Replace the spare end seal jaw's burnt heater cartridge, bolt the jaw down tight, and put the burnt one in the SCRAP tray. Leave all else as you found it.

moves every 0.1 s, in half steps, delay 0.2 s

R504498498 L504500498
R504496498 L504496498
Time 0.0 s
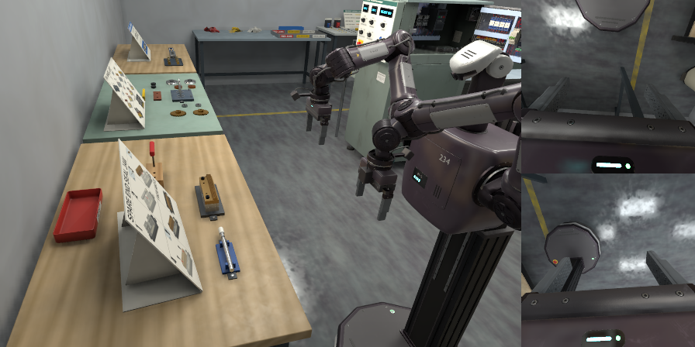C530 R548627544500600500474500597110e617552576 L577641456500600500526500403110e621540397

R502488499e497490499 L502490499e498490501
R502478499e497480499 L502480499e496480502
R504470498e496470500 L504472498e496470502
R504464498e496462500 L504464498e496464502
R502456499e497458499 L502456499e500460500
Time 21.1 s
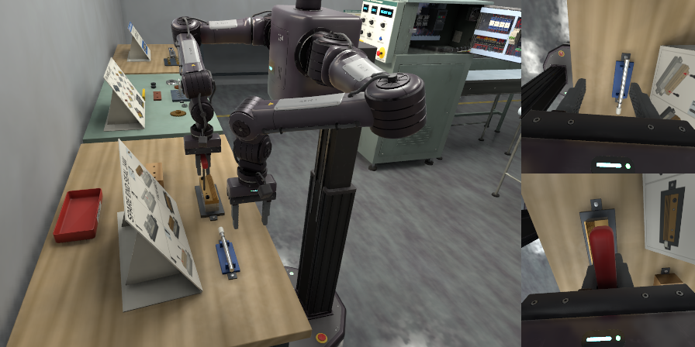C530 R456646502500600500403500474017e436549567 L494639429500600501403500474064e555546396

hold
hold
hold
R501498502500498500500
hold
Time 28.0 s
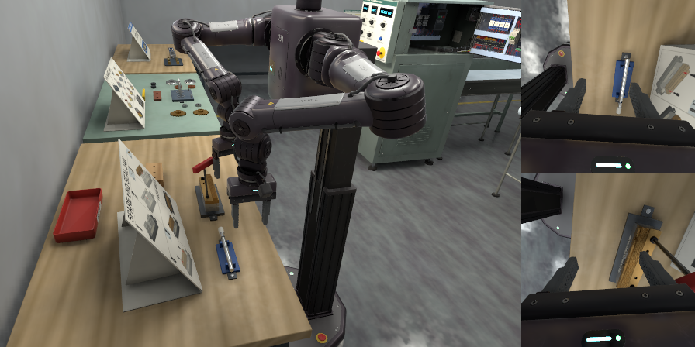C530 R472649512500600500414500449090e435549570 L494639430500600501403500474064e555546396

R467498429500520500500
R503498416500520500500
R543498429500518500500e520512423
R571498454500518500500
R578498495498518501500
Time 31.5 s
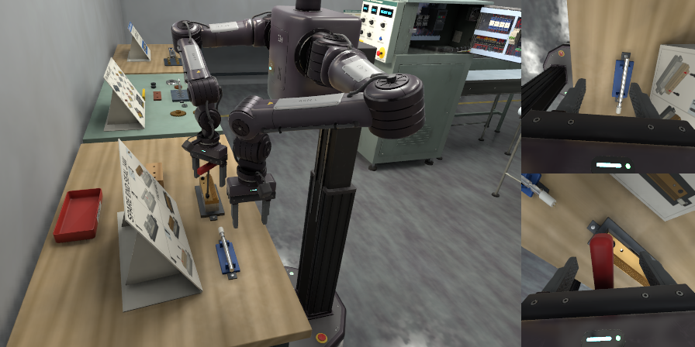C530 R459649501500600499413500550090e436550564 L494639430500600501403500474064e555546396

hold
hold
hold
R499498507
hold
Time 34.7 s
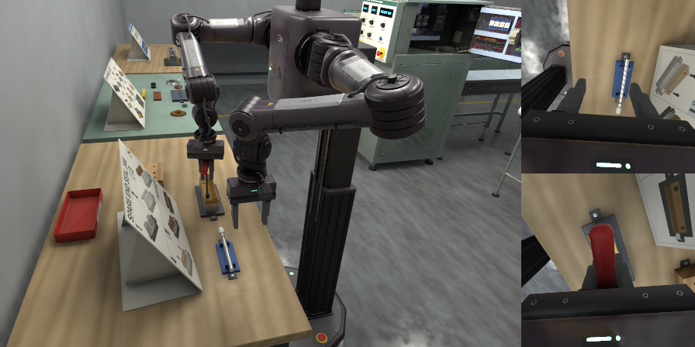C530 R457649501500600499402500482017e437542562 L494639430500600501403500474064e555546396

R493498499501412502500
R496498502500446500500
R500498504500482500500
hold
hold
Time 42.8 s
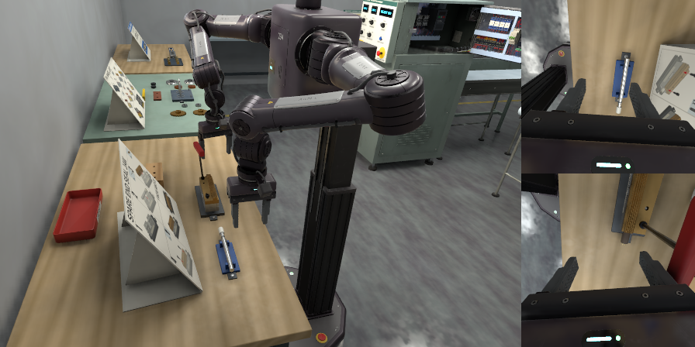C530 R456649540500600499411500455091e439546602 L494639430500600501403500474064e555545396

R542498428501520502500e482502406
R571498454500518500500e491512428
R581498496498518501500e498516465
R571498534498518501500
R539498561500518500500
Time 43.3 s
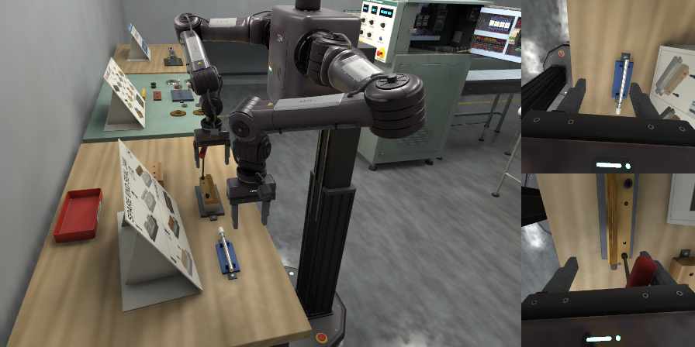C530 R464649522500600500404500472091e435549583 L494639429500600501403500474064e555546396

R504500572500518500500
R466500557499518498500
R437500531499520498500
R428500494500520500500
R436498456501518502500e491492469
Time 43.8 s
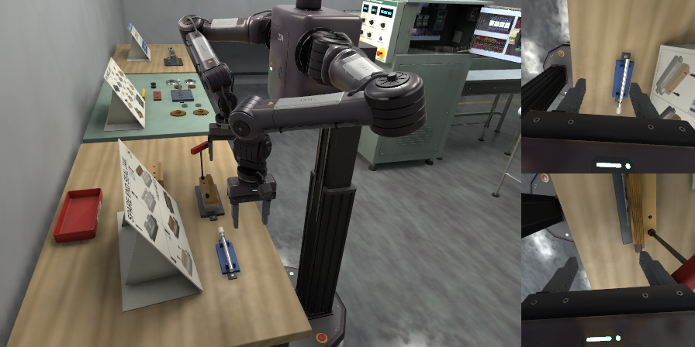C530 R466648537500600499401500490091e438548599 L494639430500600501403500474064e555546396

R465498426501518502500e485502429
R501498412500518500500e486508413
R540498428500518500500
R568498457500518500500
R575496498498518501500
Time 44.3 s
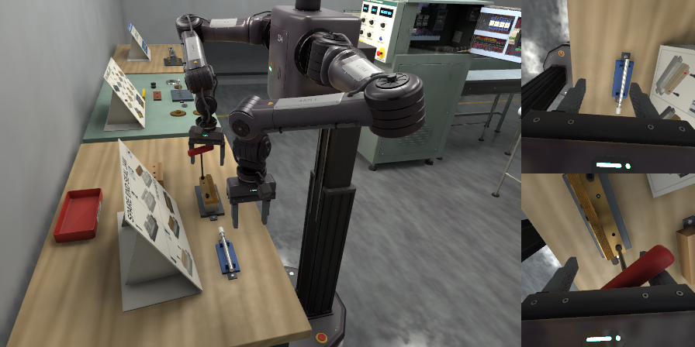C530 R456648521500600500400500508091e435549582 L494639429500600501403500474064e555546396

R566498534498518501500e500498496
R535500561500520500500e498476523
R497500571500520500500
R459500556500518500500
R433498531499518498500
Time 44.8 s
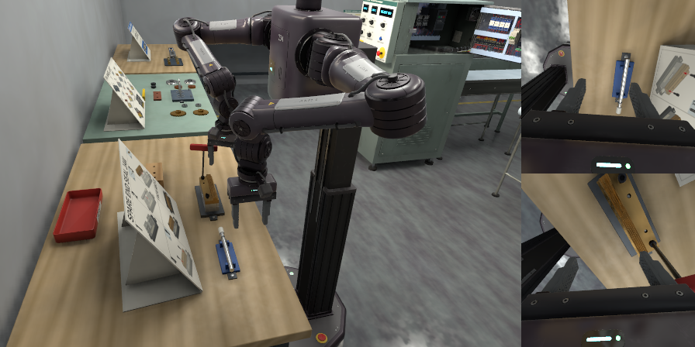C530 R471648526499600500403500526091e435549585 L494639430500600501403500474064e555546396

R425498493500518500500
R431498456500518500500
R460498433500516500500e492498444
R491498428500516500500
R510498444501512502500
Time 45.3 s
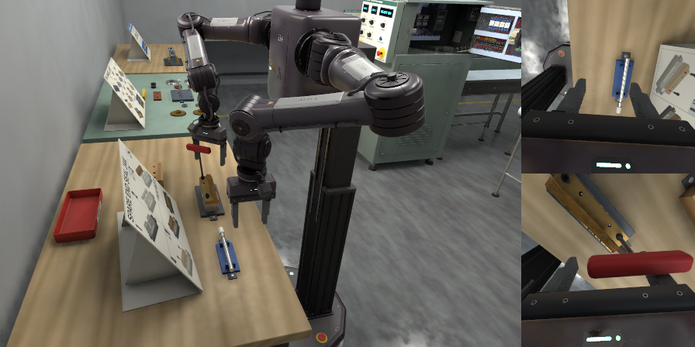C530 R453648525500600500410500543091e435547587 L494639430500600501403500474064e555546396

R517500471500508500500
R506500517
R490504561
R484506580
R486506574e510490564
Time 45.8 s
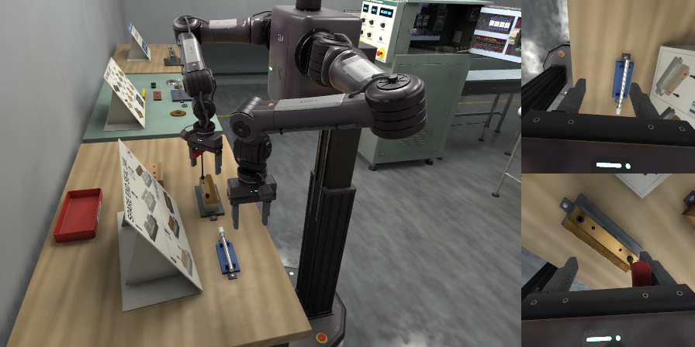C530 R454648518500600500413500550091e435548585 L494639429500600501403500474064e555546396

R493502544
hold
R502498499
hold
R501500502501500502460
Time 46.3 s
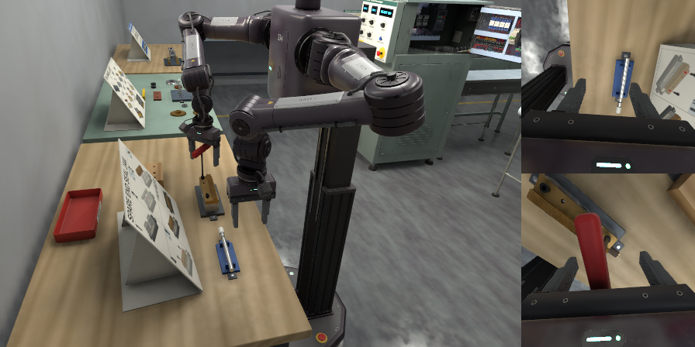C530 R451649530500600500413500550091e437547595 L494639430500600501403500474064e555546396

R496500497500496500460
R494500492500492500460
R496498493498494501500
hold
R501498502500500500460
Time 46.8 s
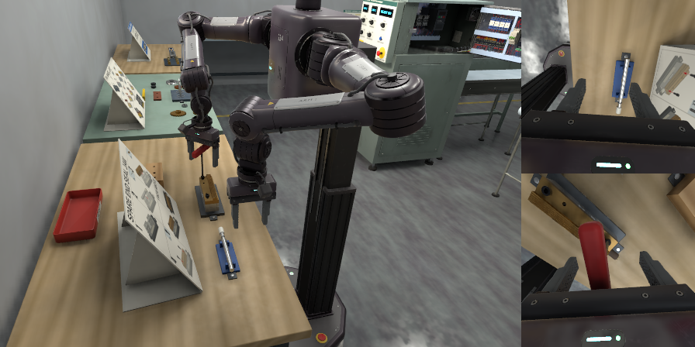C530 R450649529500600500411500546089e436547593 L494639430500600501403500474064e555546396

R501500502500500500460
R501500502500500500460
R502500504500500500460
R502498504500500500460
R502498504500500500460
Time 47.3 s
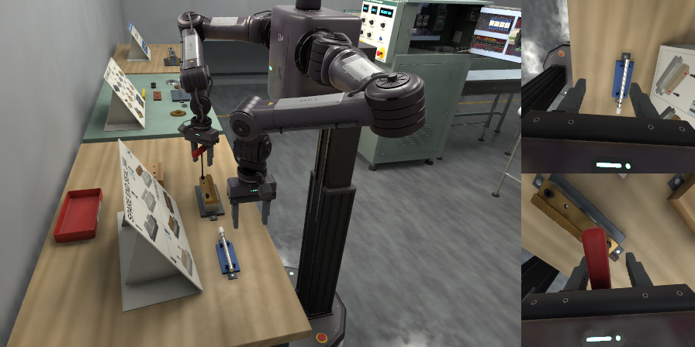C530 R450649528500600500411500546048e436547593 L494639430500600501403500474064e555546396

hold
hold
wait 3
R502500504
R505500511
R509500518500494500500
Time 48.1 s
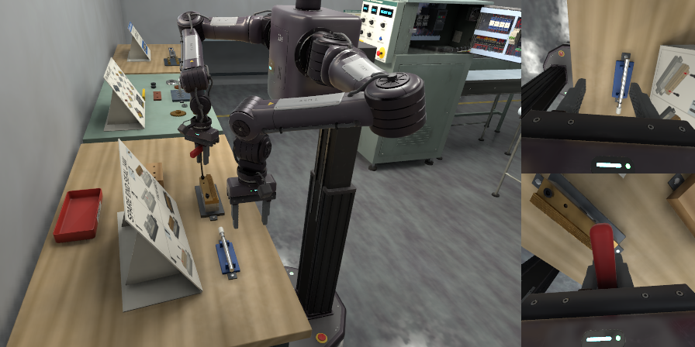C530 R450649528500600500411500546017e436547593 L494639430500600501403500474064e555546396

R505498520502462499500
R500498513502428499500
R496498509504414498500e496476484
R495498507504412500500e496476478
R494498505503410501500e496480479
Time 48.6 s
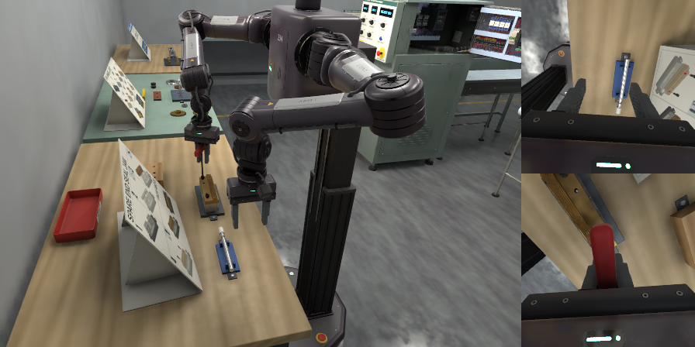C530 R450649530500600498400500503017e437544595 L494639430500600501403500474064e555546396

R493498504503410501500e497480481
R492498502503410501500e496476475
R492498502503418501500e497480477
R495498503501450502500e499486485
R498500505501482502500
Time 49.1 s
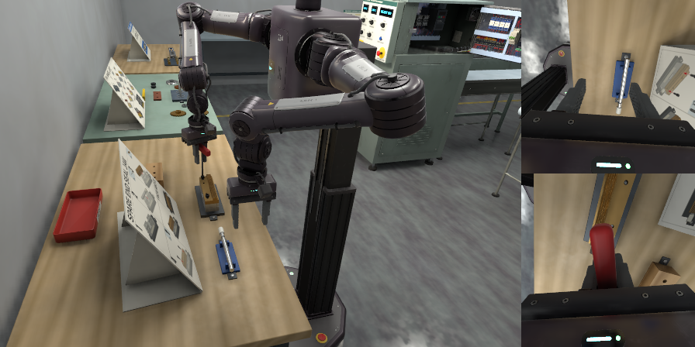C530 R448649529501600500430500428017e436538590 L494639430500600501403500474064e555546396

hold
hold
R500478504
R502460504503496501500 L499500507
R502462513503478501500 L492502524
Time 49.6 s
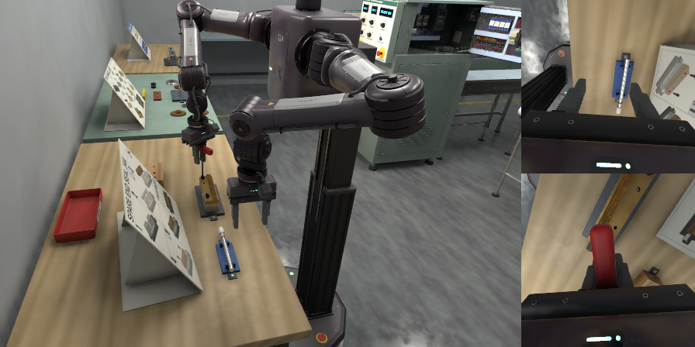C530 R447647529501600500436500423018e436537590 L494639430500600501403500474064e555546396

R498472528500456500500 L483508547
R493484539499436498500 L469514576
R488494548499424498500e512496546 L454520601
R486496552500418500500e513516558 L451522612
R488496553500418500500e516512555 L452522614
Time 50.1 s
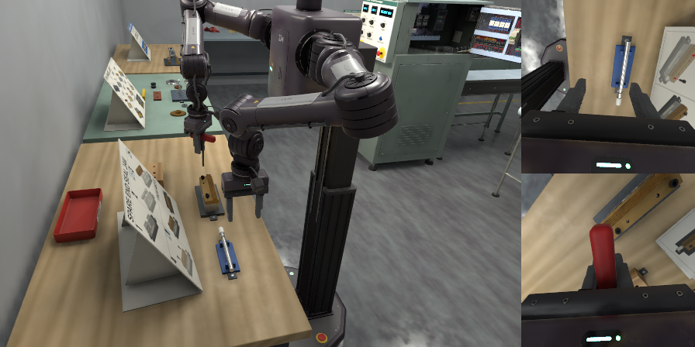C530 R446641537501600501478501402017e439531599 L487643445500600501403500474064e533546395

R491496549500418500500e518512554 L452522614
R491494549500418500500e521508550 L453522613
R491496549500418500500e524512553 L453522613
R491496549500418500500e526510552 L453522611
R491496549500418500500e527510545 L453522611498500501500
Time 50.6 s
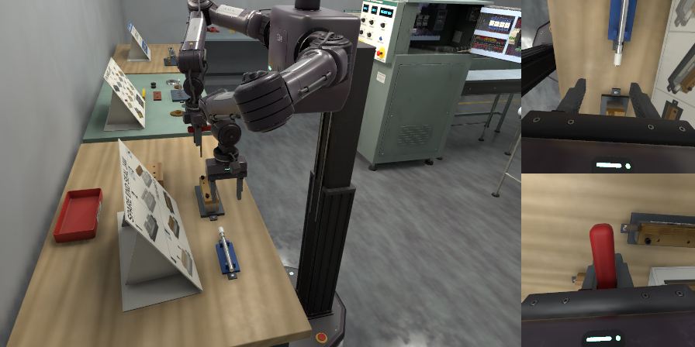C530 R442640551500600501554501416017e445535614 L473649476500600500404500474064e493552411

R488496548502418499500e528512547 L453522611
R490496547502420499500 L453520608
R492496542500426500500 L456518600
R496496531500444500500 L469516576
R498494519502462499500 L480510550
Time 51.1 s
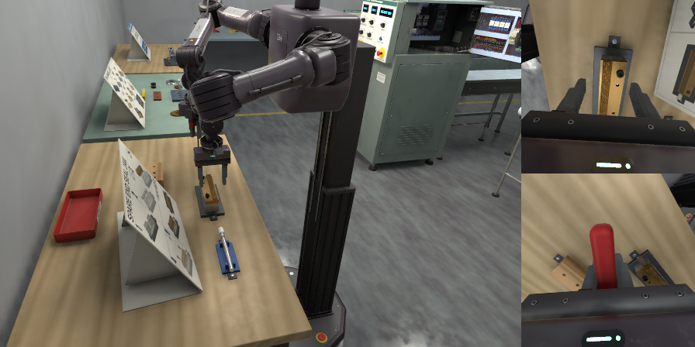C530 R439640564500600501597500476017e453537627 L460656507501600499404500474064e473560440

R501496506503480501500 L491504522
hold
hold
R502498499500500500500
hold
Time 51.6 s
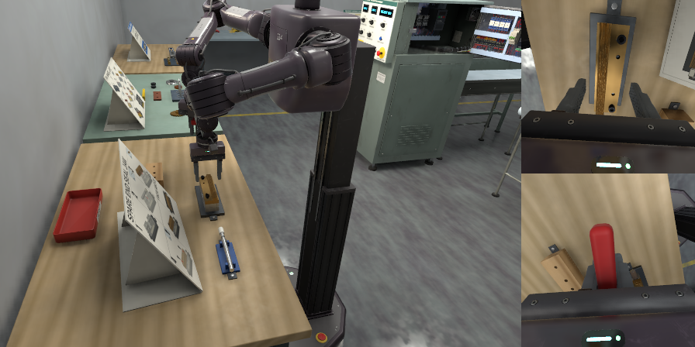C530 R438639567499600502600501493017e455536629 L457657513500600500404500474064e470562447

hold
hold
hold
hold
hold
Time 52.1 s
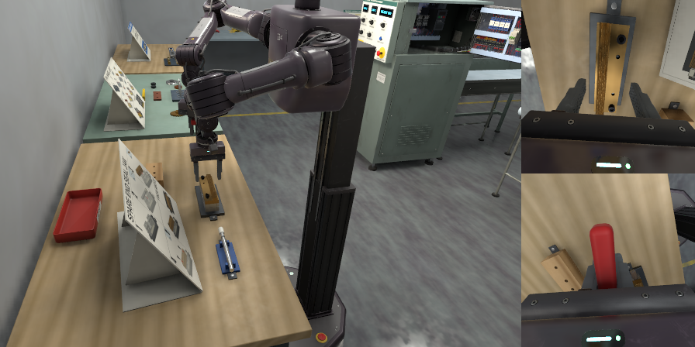C530 R438639567500600502600501493017e455536629 L457657514500600500403500474064e470562447

R503498496 L503498496
R504498496 L504498496
hold
hold
L502500499
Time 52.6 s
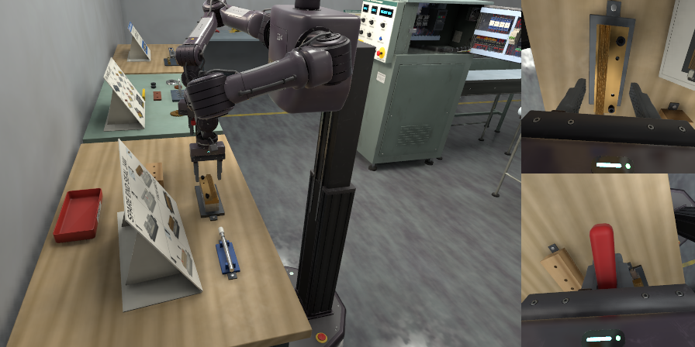C530 R438639567500600502600501493017e455536629 L457657513500600500404500474064e471562446

hold
L504508498e497498504
L504528498
L502544499
L502546499
L502538499
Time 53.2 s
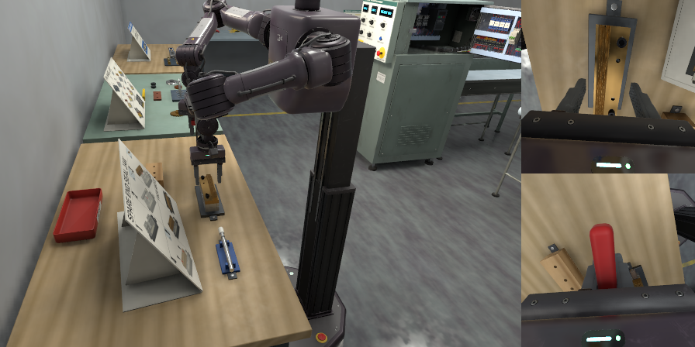C530 R439639567500600502600501493017e455537629 L457663513500600500404500474064e471564447

L503518501
hold
R504498498 L504498498
L503498496500500500460
L503498496500500500460
L502500499501500502460
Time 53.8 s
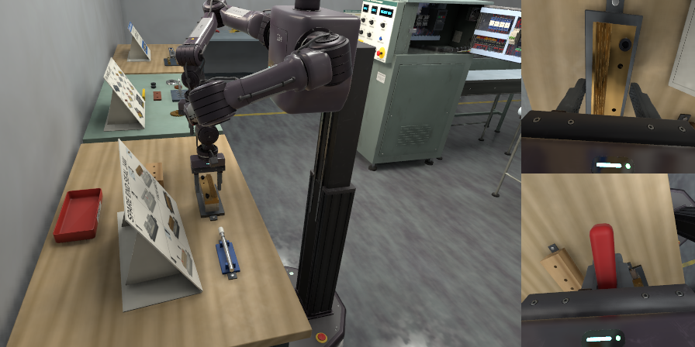C530 R439639567500600502600501493017e455537629 L457668513500600500403500474064e471567448

hold
L504498498500500500500
L504498498500500500460
L504498498500500500490
L504498498500500500490
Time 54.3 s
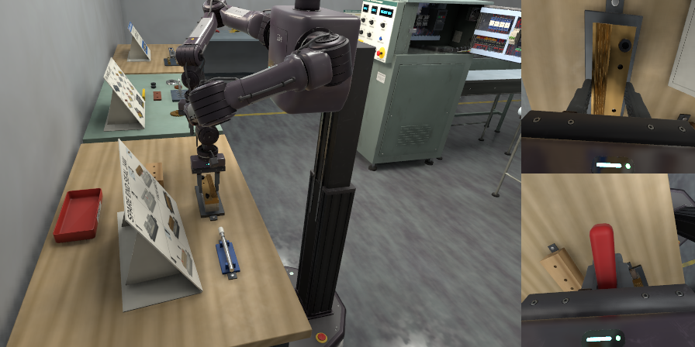C530 R438639567500600502600501493017e455537629 L457668513500600500403500474046e471567448

L504496498500500500490
L504492498
L502486499
L502476499
L502474499
hold
L503484501
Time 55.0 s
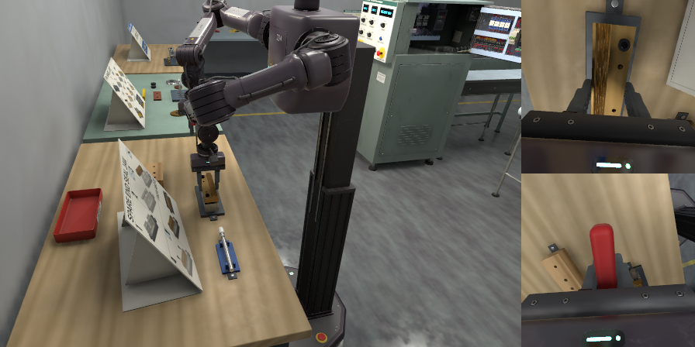C530 R438639567500600502600501493017e455537629 L457666513500600500403500474046e471566448

hold
hold
hold
L504492498
L513480500
L530468501
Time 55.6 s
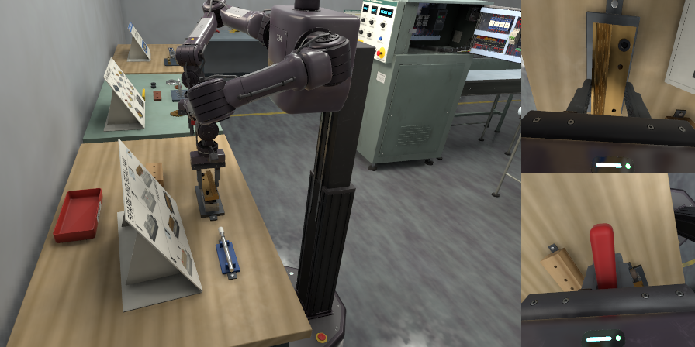C530 R438639567500600502600501493017e455537629 L457665513500600500403500474046e471565447

L561476505
L592496510e504512500
L602520512e506526508
L590538511e509536513
L554554505e511538513
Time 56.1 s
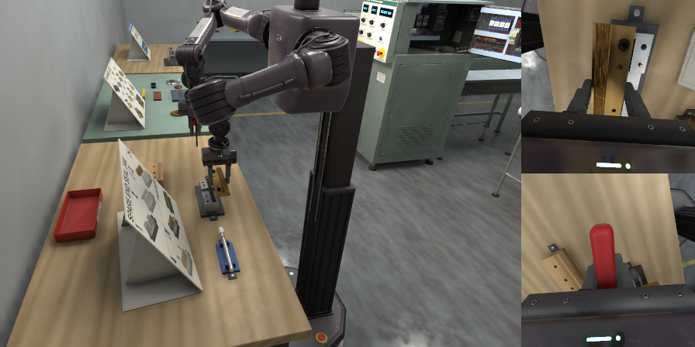C530 R438639566500600502600501493017e455537629 L472662515499600500404499474046e472568447

L518560500e512534510
L501548497e509524509
L502536499500500500518e505514506
L502516499e502506504
L504500498e499498498
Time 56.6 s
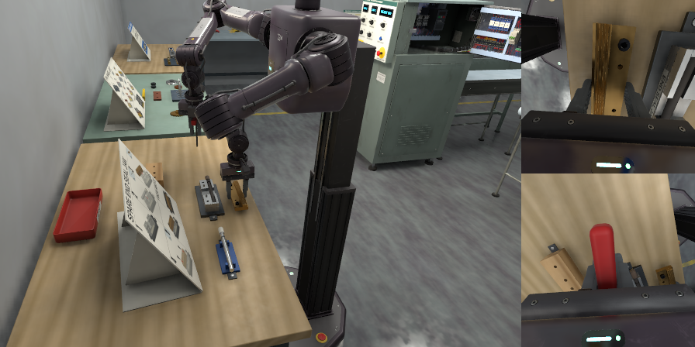C530 R438639567500600502600501493017e455536629 L481678516500600500403500474046e475577450

hold
hold
hold
hold
hold
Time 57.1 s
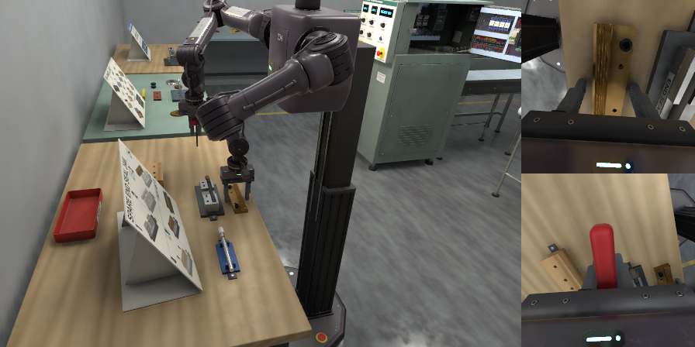C530 R439639567499600502600501493017e455536629 L481679516500600500403500474064e475576450

hold
hold
hold
L503498501
hold
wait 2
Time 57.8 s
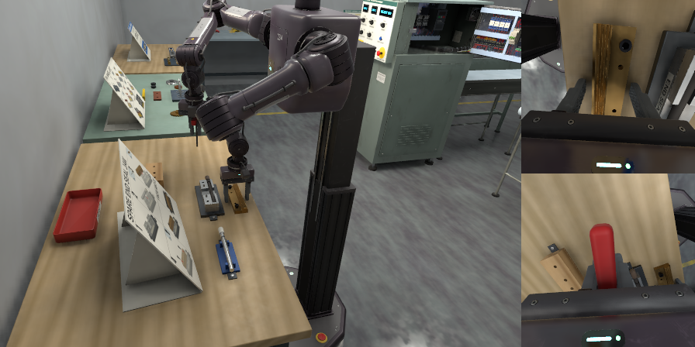C530 R439639567500600502600501493017e455536629 L481679516500600500403500474064e475576450

L504476498
L502448499
L487422497
L466410495500500500466e479436488
L433438491e480438492
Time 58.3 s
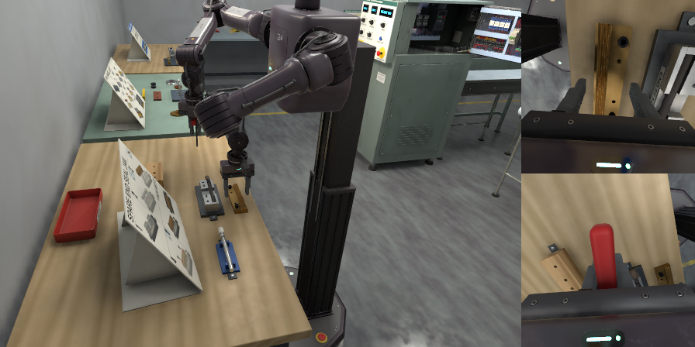C530 R439639567500600502600501493017e455536629 L480669516500600500403500474064e473572448

L408476490e489464496
L417496490e494482501
L443500493e496490504
L473498496e498494501
L495498498
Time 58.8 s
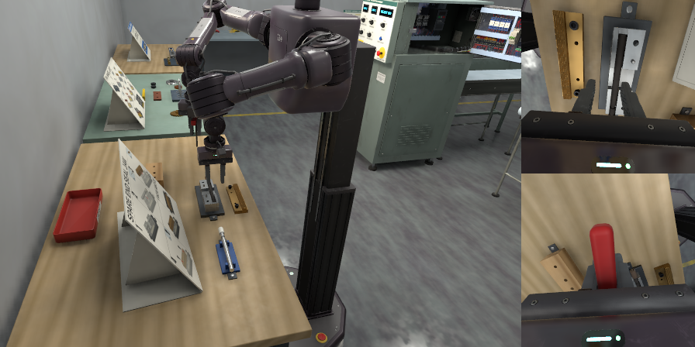C530 R438639567500600502600500493017e455537629 L460661514500600500403500474030e470562448

hold
hold
hold
hold
L504522498
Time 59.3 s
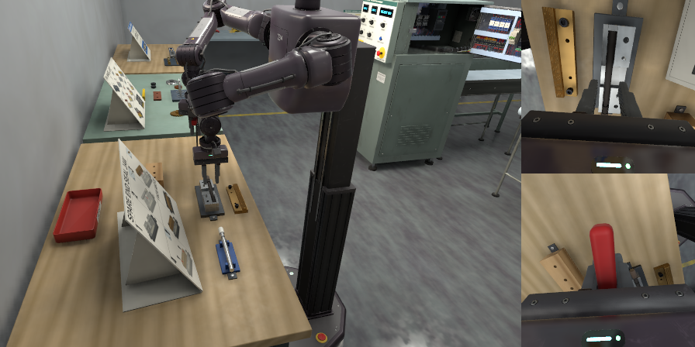C530 R439639567499600502600501493017e455537629 L459661514500600500403500474030e470562448

L504542498
L504546498
L502540499
L501524497
hold
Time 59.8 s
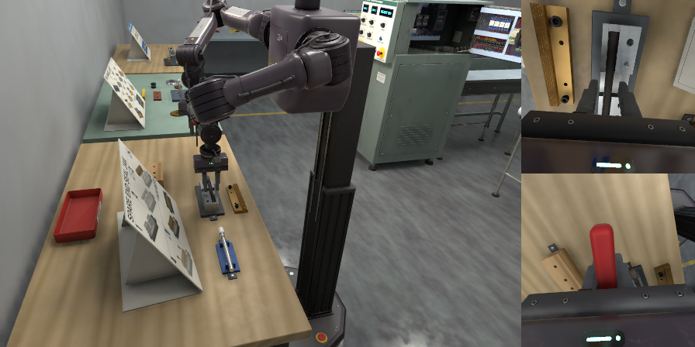C530 R439639567500600502600501493017e455537629 L459670514500600500403500474030e471567450

hold
L502498499500500500470
hold
hold
L504498498
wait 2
